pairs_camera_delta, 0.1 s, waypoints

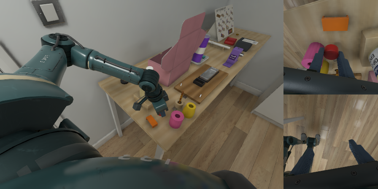R 486 203 228, 0 70 71, 94 24 -23, 84. L 92 77 565, 32 59 74, -28 -69 67, 32. Base. Head 35 46. Camera 533, 0 -70 -72

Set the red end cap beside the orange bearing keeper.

R: position x=+0 y=+0 z=+0 rotation rx=-0.1 ry=-0.1 rz=-0.4 | L: position x=+3 y=+17 z=+26 rotation rx=+0.3 ry=+0.0 rz=-0.2 grip=-31 | base forward=+0 left=-1 turn_left=+0.0 | head pan=-0.1 tilt=+0.0
